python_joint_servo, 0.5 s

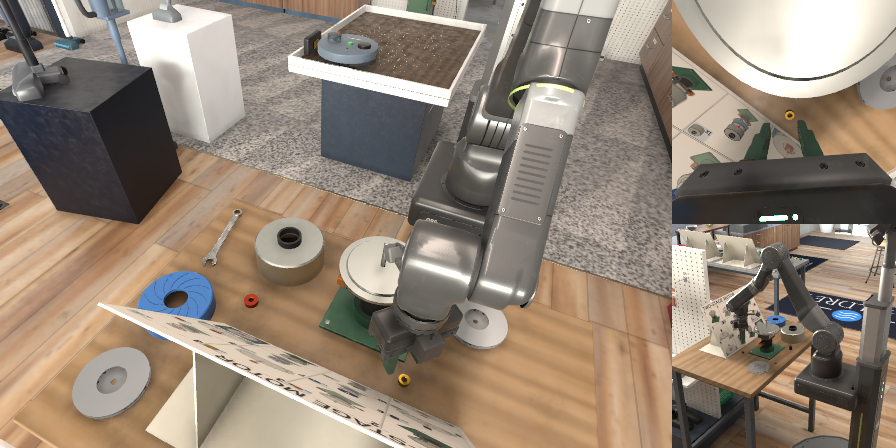R joints -3 44 87 0 49 138, 569 -35 77, 0 0 -100, -71 70 0, 38. Torso joints 453. Base. Camera 870 -35 614, -67 -26 -69, -40 92 4
arm.servo_j([-0.059, 0.776, 1.512, 0.002, 0.850, 2.407])
arm.gripper.move(0.038)
torso.move(0.453)
base.move(0.000, 0.000, 0.000)

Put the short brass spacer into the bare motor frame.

arm.servo_j([-0.081, 0.779, 1.534, 0.003, 0.830, 2.449])
